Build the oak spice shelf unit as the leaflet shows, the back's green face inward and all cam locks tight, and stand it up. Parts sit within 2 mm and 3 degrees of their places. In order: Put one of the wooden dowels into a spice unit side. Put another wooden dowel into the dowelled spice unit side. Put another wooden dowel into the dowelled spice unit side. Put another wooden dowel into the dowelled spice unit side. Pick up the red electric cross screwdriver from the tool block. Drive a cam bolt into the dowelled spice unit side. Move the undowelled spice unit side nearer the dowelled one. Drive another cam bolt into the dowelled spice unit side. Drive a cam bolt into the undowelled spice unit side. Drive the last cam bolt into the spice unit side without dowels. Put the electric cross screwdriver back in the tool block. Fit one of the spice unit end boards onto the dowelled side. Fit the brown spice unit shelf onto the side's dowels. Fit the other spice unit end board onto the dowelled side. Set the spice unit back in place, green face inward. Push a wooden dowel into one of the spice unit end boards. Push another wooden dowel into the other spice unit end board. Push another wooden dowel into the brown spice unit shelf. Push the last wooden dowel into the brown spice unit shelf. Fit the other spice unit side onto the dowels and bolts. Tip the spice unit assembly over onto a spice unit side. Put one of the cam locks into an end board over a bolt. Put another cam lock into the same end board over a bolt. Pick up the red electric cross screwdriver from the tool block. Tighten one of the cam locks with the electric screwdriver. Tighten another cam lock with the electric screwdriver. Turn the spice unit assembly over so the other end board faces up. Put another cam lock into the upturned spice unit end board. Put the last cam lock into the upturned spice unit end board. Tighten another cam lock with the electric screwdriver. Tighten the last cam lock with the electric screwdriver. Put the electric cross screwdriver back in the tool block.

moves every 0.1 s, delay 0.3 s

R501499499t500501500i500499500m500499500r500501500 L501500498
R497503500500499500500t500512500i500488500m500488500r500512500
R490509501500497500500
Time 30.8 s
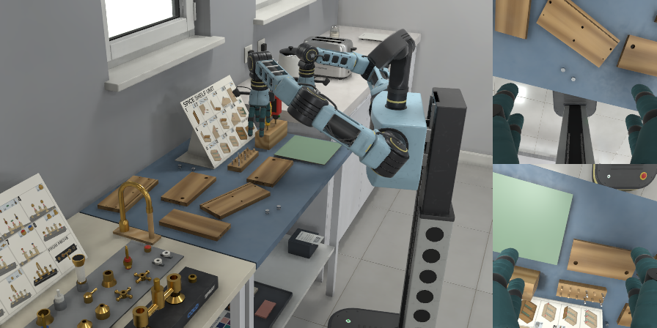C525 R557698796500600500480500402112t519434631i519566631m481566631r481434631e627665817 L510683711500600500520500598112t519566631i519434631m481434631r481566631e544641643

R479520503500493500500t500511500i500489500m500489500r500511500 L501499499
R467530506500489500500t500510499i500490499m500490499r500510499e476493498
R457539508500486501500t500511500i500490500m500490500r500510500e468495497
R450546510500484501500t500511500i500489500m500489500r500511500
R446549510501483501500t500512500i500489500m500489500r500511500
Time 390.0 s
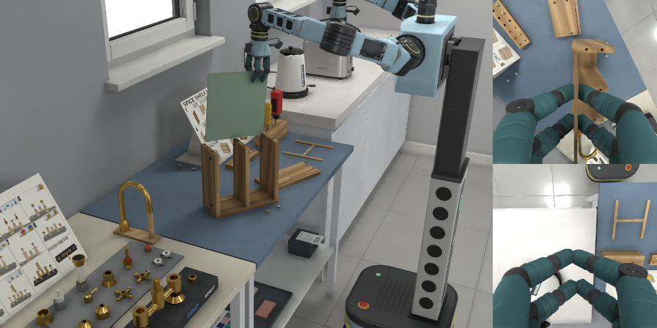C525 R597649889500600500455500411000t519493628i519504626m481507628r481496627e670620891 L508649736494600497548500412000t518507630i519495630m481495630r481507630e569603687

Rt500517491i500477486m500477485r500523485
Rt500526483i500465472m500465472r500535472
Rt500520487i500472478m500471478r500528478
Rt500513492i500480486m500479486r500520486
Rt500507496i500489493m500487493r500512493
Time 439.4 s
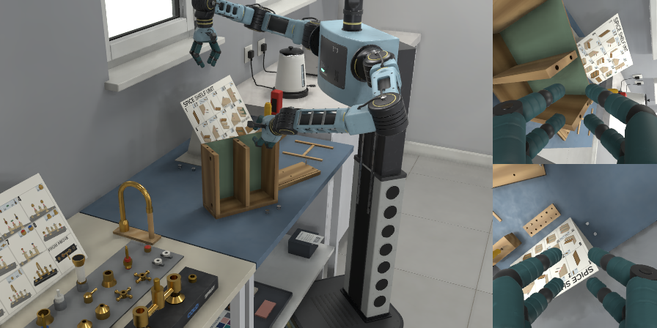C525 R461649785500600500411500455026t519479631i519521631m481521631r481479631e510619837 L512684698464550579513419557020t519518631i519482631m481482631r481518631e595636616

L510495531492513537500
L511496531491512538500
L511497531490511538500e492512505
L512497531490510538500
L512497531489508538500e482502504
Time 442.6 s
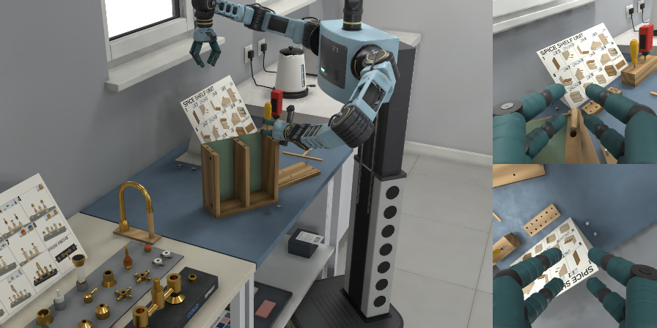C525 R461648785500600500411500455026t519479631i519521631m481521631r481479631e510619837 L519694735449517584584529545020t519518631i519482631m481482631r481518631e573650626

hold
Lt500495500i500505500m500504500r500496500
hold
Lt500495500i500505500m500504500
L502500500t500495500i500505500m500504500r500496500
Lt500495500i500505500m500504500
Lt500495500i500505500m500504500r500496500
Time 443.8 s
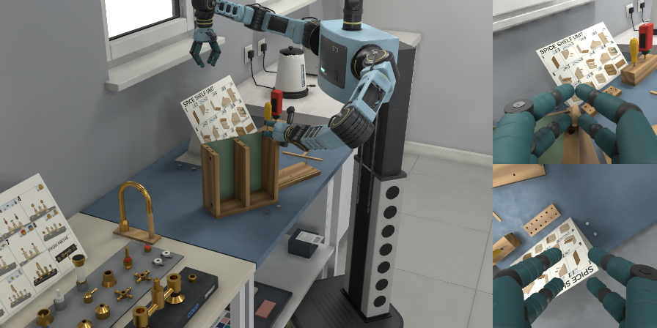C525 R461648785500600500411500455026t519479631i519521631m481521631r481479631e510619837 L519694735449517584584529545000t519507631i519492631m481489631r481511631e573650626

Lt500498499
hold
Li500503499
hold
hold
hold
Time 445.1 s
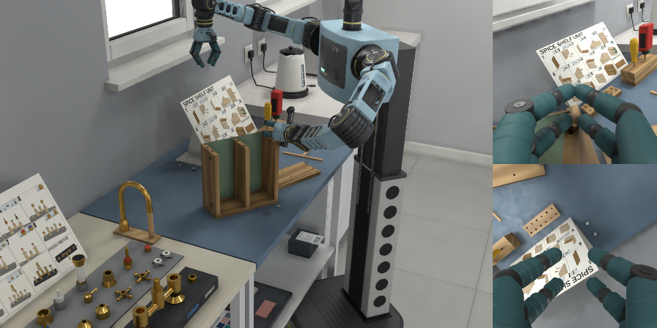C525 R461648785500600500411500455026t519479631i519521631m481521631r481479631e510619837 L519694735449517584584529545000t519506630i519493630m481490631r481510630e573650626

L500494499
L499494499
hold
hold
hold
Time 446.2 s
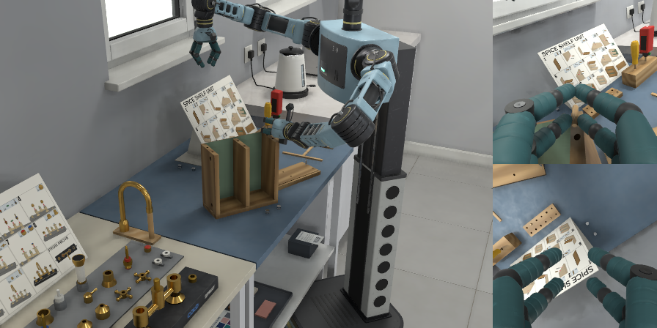C525 R461648785500600500411500455026t519479631i519521631m481521631r481479631e510619837 L519691735449517584584529545000t519506630i519493630m481490631r481510630e574649625

L498488500482515496500e472444504
L497491499476519494500
L497493499472521493500e474449513
L497493500470522494500e477460516
L497493501469523495500e475468521
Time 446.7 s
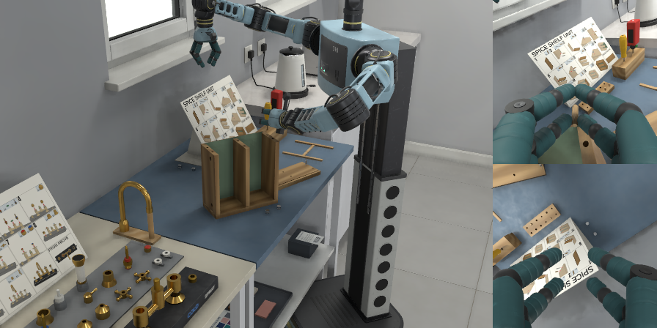C525 R461648785500600500411500455026t519479631i519521631m481521631r481479631e510619837 L518685735460531586590532530000t519506630i519493630m481490631r481510630e569637624

L499494502469523498500
L500494503469523500500
L501495503469523503500
L502496504469523505500
L504497504469523507500
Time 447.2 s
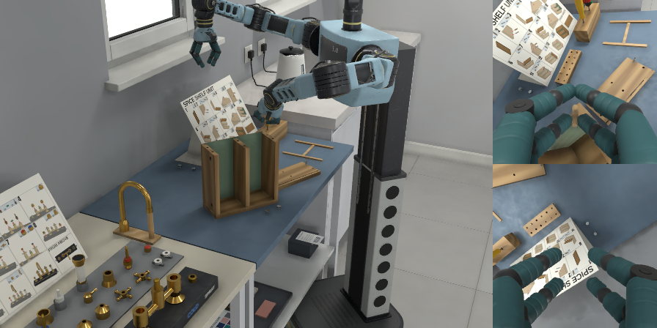C525 R461648785500600500411500455026t519479631i519521631m481521631r481479631e510619837 L517683735490568572595529485000t519506630i519493630m481490631r481510630e558618632

L505498504470523508500
L507500503471523511500
L508501502473523513500e490468549
L509502501474523516500e495468549
L510502500475522516500
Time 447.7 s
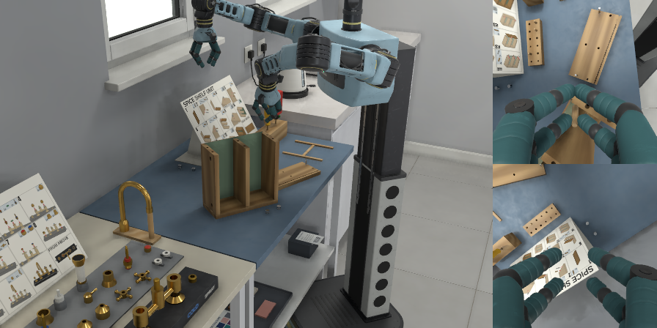C525 R461649785500600500411500455026t519479631i519521631m481521631r481479631e510619838 L518683736503593536580519444000t519506630i519493630m481490631r481510630e547604649

L510503500478519515500
L508504499482516512500
L505506499488511508500
L504509499493507505500
L503512498
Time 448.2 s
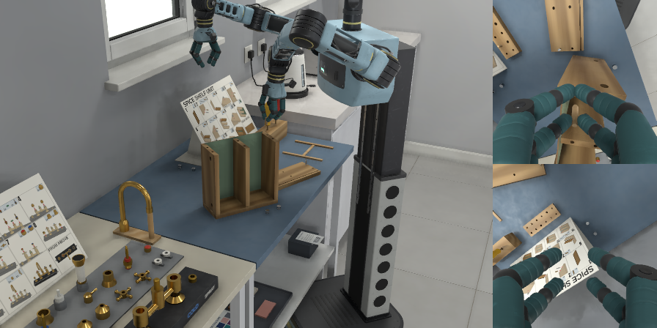C525 R461648785500600500411500455026t519479631i519521631m481521631r481479631e510619837 L521684736488599501555508417000t519506630i519493630m481490631r481510630e545592669

L502514499
L502515499
L502514500500500500500
L502509499
hold
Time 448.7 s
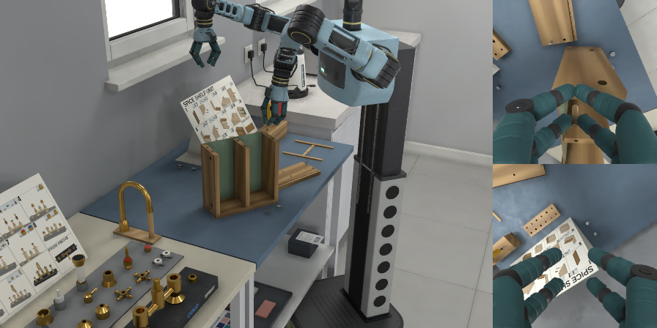C525 R461648785500600500411500455026t519479631i519521631m481521631r481479631e510619837 L522689735482598494547503412000t519506630i519493630m481490631r481510630e544591677

L501501499
hold
hold
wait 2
L502499499
hold
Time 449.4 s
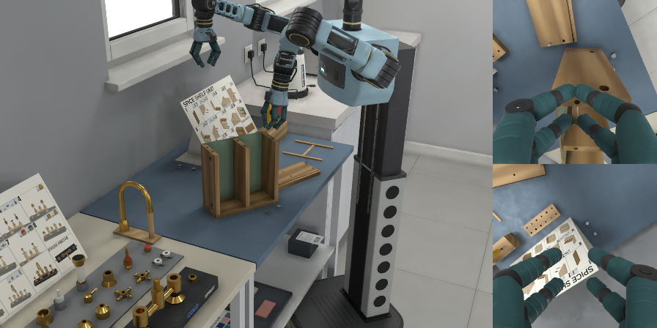C525 R461648785500600500411500455026t519479631i519521631m481521631r481479631e510619837 L522692735482598494547503412000t519506630i519493630m481490631r481510630e543592678

hold
hold
L502502498
L502505497
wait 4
L502500500
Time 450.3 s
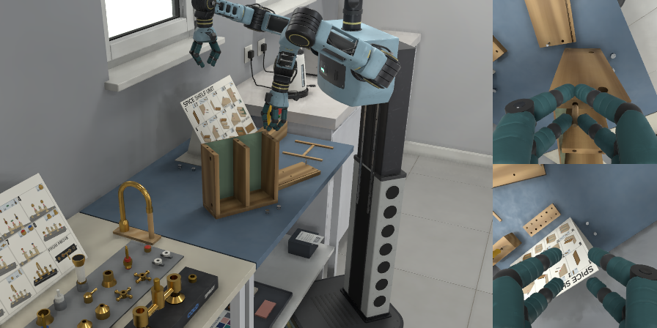C525 R461648785500600500411500455026t519479631i519521631m481521631r481479631e510619837 L522693735482598494547503412000t519506630i519493630m481490631r481510630e543593678

L502501500
L502502500
L502503499
L502503499
L502503499
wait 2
L501501499
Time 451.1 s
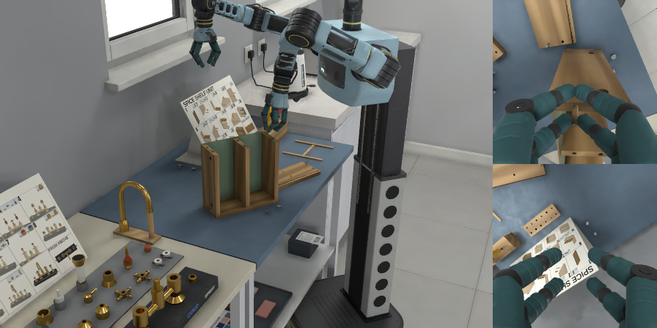C525 R461648785500600500411500455026t519479631i519521631m481521631r481479631e510619837 L522694735482598494547503412000t519506630i519493630m481490631r481510630e542593678

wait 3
Lt500500499i500502499m500503499r500498499
Lt500504500i500497500m500499500r500501500
Lt500509501i500492501m500495501r500505501
Lt500509501i500490501m500494501r500506501
Lm500494501r500506501
Lt500503500m500496500
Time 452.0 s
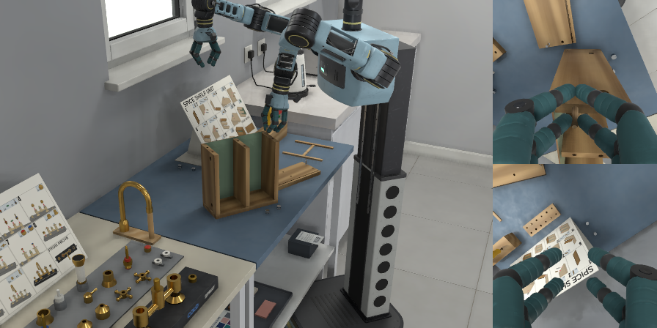C525 R461648785500600500411500455026t519479631i519521631m481521631r481479631e510619837 L522695735482598494547503412000t519508630i519493630m481489631r481511630e542594679

Lm500498500r500502500
hold
L502496499
L502490499
L502482499
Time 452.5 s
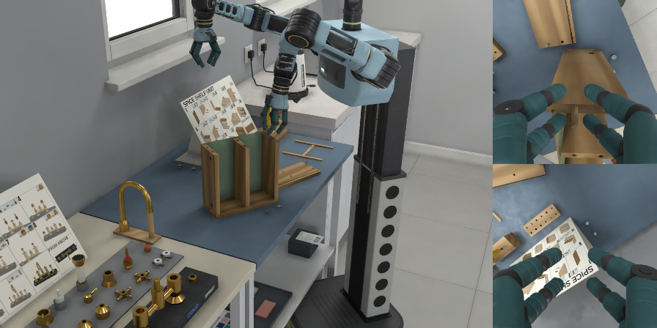C525 R461648785500600500411500455026t519479631i519521631m481521631r481479631e510619837 L522695735482598494547503412018t519517631i519483631m481483631r481517631e542594679

L501474499e508487493
L501463494500496500500
L500451486500492500500
R505501497 L499442477500487500500
R511504491 L499436471500484500500
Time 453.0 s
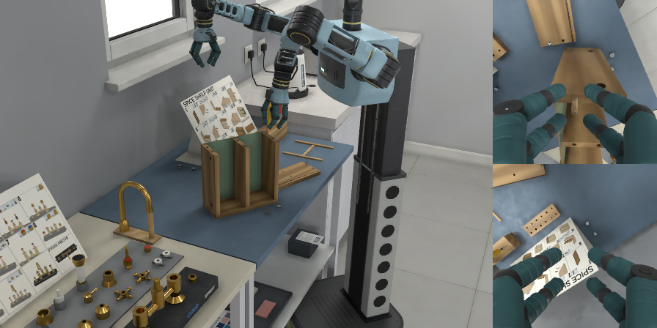C525 R461648785500600500411500455026t519479631i519521631m481521631r481479631e510619837 L522689734482598494547503412018t519517631i519483631m481483631r481517631e544591677

R520509481 L499435467499481500500e530478467
R530514471500499500500 L499436465499481499500e532480470
R538520463 L499444460499481499500
R545523458 L498456452499481499500
R548526454 L496471442499480500500
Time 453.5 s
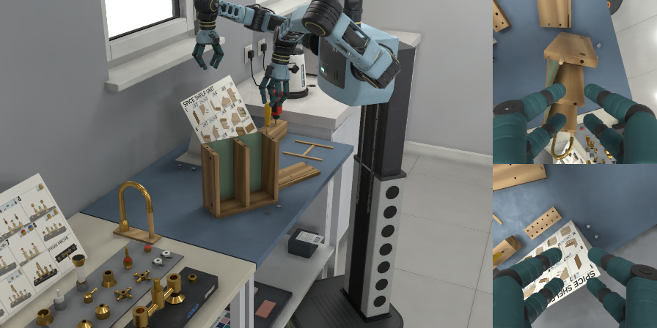C525 R465651781500600501411500455026t519479631i519521631m481521631r481479631e510620838 L521664724483598490564504423018t519517631i519483631m481483631r481517631e554582664

R550526452 L495485432499480500500e529504460
R550527451499499499500 L495494427499480500500e531509459
R551527451e484504474 L495499424499481500500e531512461
R552527451 L495500424499481500500e530515464
R551526452 L496500424499481500500e529517467
